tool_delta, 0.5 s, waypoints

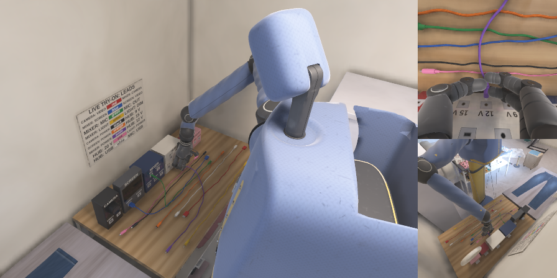R -100 1198 1281, -11 99 7, -54 0 -84, 0, tips 0 -12 160, 15 4 160, -15 12 160. Base. Camera 1234, 3 61 79, 100 -4 0

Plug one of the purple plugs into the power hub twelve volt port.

R484502500500504499500t500513492i500491494m500489495 B500500500
